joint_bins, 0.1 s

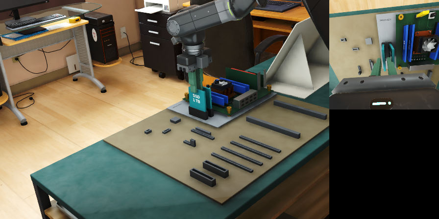R joints -11 49 60 0 71 11, 682 51 122, 0 0 -100, -1 -100 0, 17. Torso joints 475. Base. Camera -230 970 670, 69 -58 -43, -68 -73 -10

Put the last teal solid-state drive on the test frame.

127 124 127 128 133 129 39 128 128 128 128
